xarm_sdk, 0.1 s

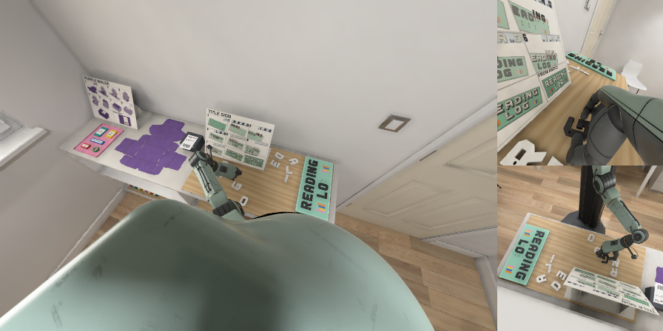R 384 442 54, 23 12 -97, 45 -89 0, 19, tips 23 29 129, 23 82 130, 8 52 86, -13 48 76. Base. Head 41 58. Camera 81 46 937, 40 34 -85, 65 -76 0
arm.set_servo_cartesian([384.2, 441.8, 53.8, 180.0, -15.0, 26.8])
arm.set_gripper_position(142)
arm.move_thumb(23.0, 28.7, 128.9)
arm.move_index(23.4, 81.9, 130.4)
arm.move_middle(8.3, 52.2, 85.6)
arm.move_ring(-13.3, 48.4, 75.9)
base.move(0.0, 0.0, 0.0)
head.move(40.6, 58.3)

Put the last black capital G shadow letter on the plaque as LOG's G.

arm.set_servo_cartesian([407.8, 411.4, 65.6, 180.0, -15.0, 32.3])
arm.set_gripper_position(31)
arm.move_thumb(23.0, 37.5, 125.9)
arm.move_index(24.0, 71.7, 127.3)
arm.move_middle(8.3, 52.2, 81.6)
arm.move_ring(-13.3, 48.4, 73.4)
base.move(0.2, 0.0, 0.0)
